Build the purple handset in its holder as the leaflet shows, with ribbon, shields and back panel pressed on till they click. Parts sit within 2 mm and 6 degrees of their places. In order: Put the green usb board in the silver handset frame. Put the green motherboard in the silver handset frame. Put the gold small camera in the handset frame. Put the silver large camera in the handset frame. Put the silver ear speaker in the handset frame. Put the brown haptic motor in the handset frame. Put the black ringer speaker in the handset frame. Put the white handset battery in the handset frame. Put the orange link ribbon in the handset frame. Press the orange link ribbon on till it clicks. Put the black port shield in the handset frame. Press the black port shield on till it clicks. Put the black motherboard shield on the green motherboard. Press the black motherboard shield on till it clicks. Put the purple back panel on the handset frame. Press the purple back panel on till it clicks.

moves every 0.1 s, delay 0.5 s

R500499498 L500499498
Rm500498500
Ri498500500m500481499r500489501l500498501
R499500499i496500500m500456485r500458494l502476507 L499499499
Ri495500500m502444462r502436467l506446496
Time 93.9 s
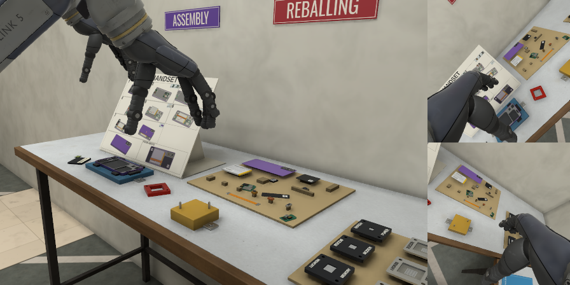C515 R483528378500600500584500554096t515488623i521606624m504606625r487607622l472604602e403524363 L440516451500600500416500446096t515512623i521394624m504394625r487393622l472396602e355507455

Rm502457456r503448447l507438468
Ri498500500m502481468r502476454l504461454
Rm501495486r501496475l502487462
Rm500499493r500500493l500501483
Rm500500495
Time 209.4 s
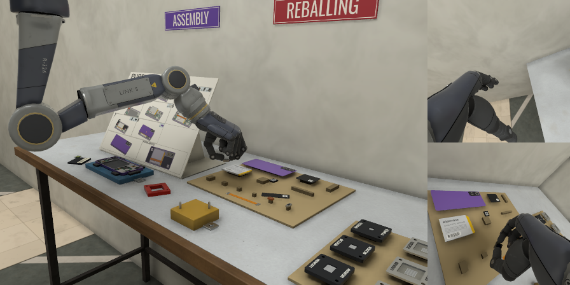C515 R507568454508599508599493492004t518533606i518559608m506545563r490543556l478542551e413538415 L348474565500600500460500408096t515512623i521394624m504394625r487393622l472396602e274465522

R461500508499482499500e499479466
R462500512499483498500e502482473
R463501515499483498500e504486480
R464501517499483499500
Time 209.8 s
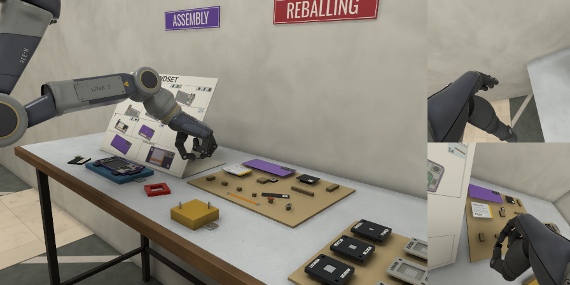C515 R492568456508599508599491515004t518533606i518559608m506545563r490543556l478542551e406531393 L348474565500600500460500408096t515512623i521394624m504394625r487393622l472396602e274465522

R465500520500482499500
R467502522500482498500
R468507521500483498500
R471513519500484498500
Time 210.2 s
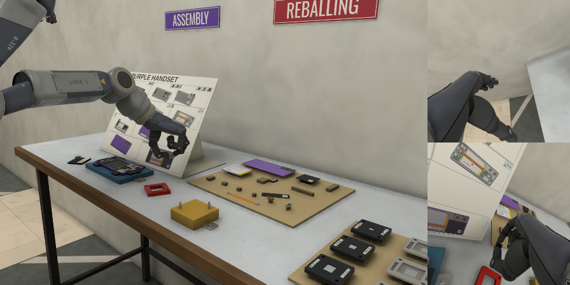C515 R472568461508599508589489544004t518533606i518559608m506545563r490543556l478542551e405522378 L348474565500600500460500408096t515512623i521394624m504394625r487393622l472396602e274465522

R478519515500485498500
R486519510500489499500
R494513503500495500500
R498506500
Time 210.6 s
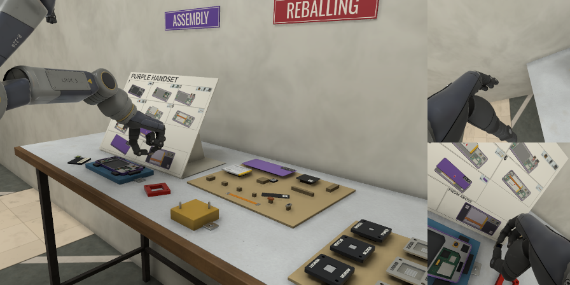C515 R457569471509599510574487566004t518533606i518559608m506545563r490543556l478542551e408519373 L348474565500600500460500408096t515512623i521394624m504394625r487393622l472396602e274465522

R500502499
hold
hold
hold
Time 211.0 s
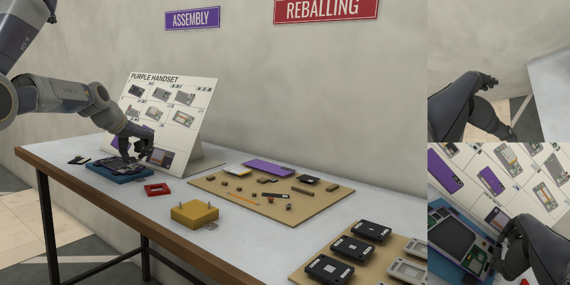C515 R449577477509599511560486579004t518533606i518559608m506545563r490543556l478542551e412520373 L348474565500600500460500408096t515512623i521394624m504394625r487393622l472396602e274465522

hold
hold
R501500498
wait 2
R500504499
R500507500
R500506500
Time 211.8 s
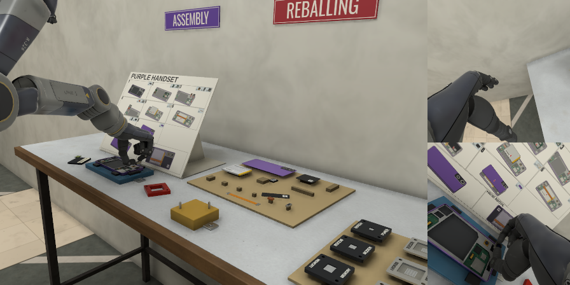C515 R448578477509599511560486579004t518533606i518559608m506545563r490543556l478542551e412521374 L348474565500600500460500408096t515512623i521394624m504394625r487393622l472396602e274465522

R500504499
hold
hold
R499500498t499503498i501494496
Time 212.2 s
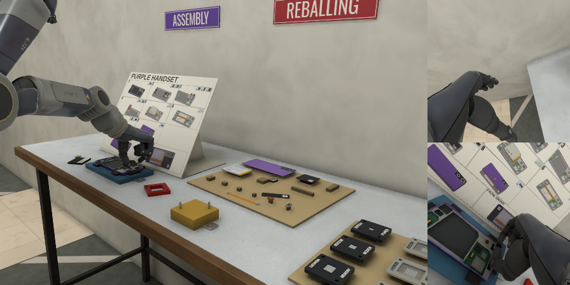C515 R449579476509599511560486579004t518533606i518559608m506545563r490543556l478542551e412521374 L348474565500600500460500408096t515512623i521394624m504394625r487393622l472396602e274465522

R498500497500501501500e502499498
R499500498497501503500
R500501499494501506500
R500501500495500505500
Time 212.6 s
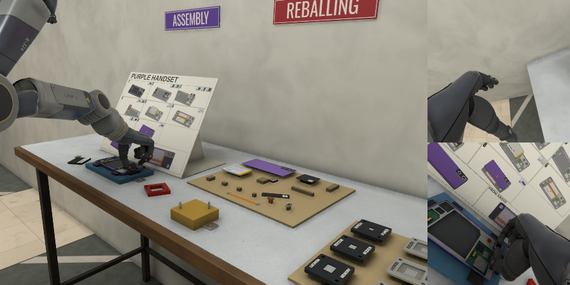C515 R449581477509599511560486579004t518533606i518559608m506545563r490543556l478542551e412521374 L348474565500600500460500408096t515512623i521394624m504394625r487393622l472396602e274465522

R499501501
R499500500503500503500
R500500498507500507500
R501501497508499508500
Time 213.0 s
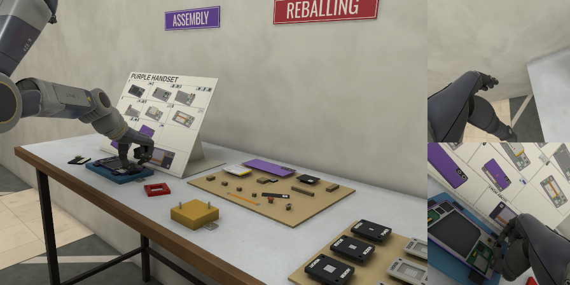C515 R448581476506600508561490578004t518533606i518559608m506545563r490543556l478542551e413521374 L348474565500600500460500408096t515512623i521394624m504394625r487393622l472396602e274465522

R502501497507499507500
R501500497505500505500
hold
R500500498
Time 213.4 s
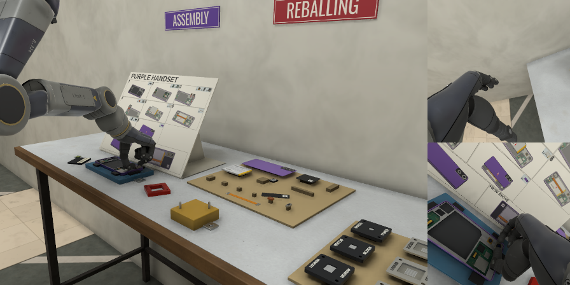C515 R448581477500600508562494578004t517533606i518559608m506545563r490543556l478542551e415523376 L348474565500600500460500408096t515512623i521394624m504394625r487393622l472396602e274465522

hold
Rt500503499i501495498
Rt500501499i500498499
Rt500499500i500501500
